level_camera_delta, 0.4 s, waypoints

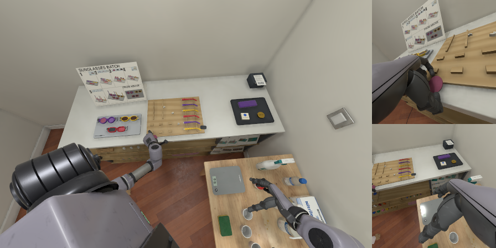R 268 583 -41, -57 82 -3, 44 34 83, 96, tips 15 -12 123, 26 105 124, 5 106 125, -16 106 122, -40 102 103. L -237 903 302, -1 96 28, 67 22 -71, 27, tips 15 -17 108, 24 -76 110, 5 -43 74, -11 -40 66, -27 -37 60. Base. Head 46 65. Camera 1727, 0 91 42, 100 0 0

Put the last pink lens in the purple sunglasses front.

R500500500t500500500i500500500r500500500 L500501500500500500492t501494500i500507500m500500499r500499499l500500499 B500500500
